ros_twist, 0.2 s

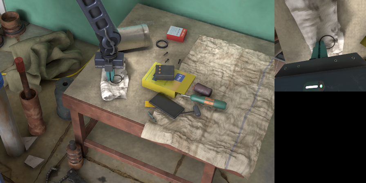R 871 -34 15, 0 0 -100, 74 -67 0, 4. Camera 172 -1022 1246, 44 51 -74, 76 -65 0

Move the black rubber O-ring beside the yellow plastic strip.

twist: {linear: {x: 0.001, y: 0.000, z: 0.020}, angular: {x: 0.00, y: 0.00, z: 0.00}}
gripper: {position: 0.001}
